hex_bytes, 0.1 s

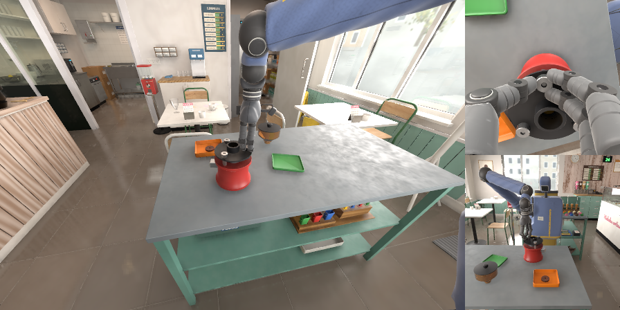R 62 316 527, 0 100 0, -27 0 -96, 11, tips 0 -19 176, 15 15 177, -15 15 177. Camera 1335, 0 57 82, 100 0 0

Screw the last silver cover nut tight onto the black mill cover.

800800800800800800E328007EA803800813802800815801
